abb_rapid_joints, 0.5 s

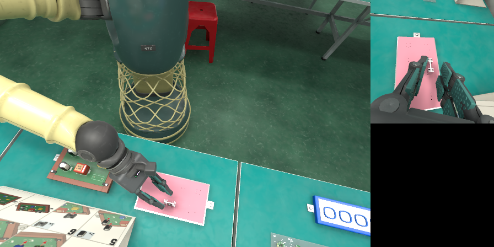R joints 119 36 59 111 91 31 25, 780 14 873, 40 51 -76, 78 -62 0, 28. Torso joints 455. Camera 869 31 1429, -48 13 -87, 12 99 8
MoveAbsJ [119.1,36.1,58.5,110.7,91.4,31.4,24.8], vmax, fine, tool0;
g_MoveTo 28.3;
Set_torso [454.7];

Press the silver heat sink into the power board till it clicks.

MoveAbsJ [105.7,37.9,71.7,102.8,112.2,32.5,-15.6], vmax, fine, tool0;
